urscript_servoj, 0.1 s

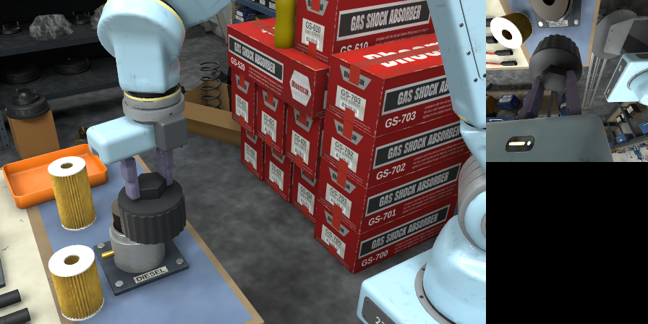R joints 51 18 25 109 -27 65 -139, 438 -223 193, 0 -1 -100, -99 -17 0, 35. Torso joints 469. Base. Camera 602 270 524, -42 -74 -52, -87 50 0
servoj([0.8863, 0.3096, 0.4408, 1.8949, -0.4727, 1.1359, -2.4201])
rq_move(132)
set_torso([0.469])
set_base([0.000, 0.000, 0.0000])

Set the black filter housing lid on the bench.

servoj([0.8363, 0.3326, 0.4397, 2.0100, -0.4491, 0.9757, -2.2888])
rq_move(254)
set_base([0.000, 0.000, -0.0001])
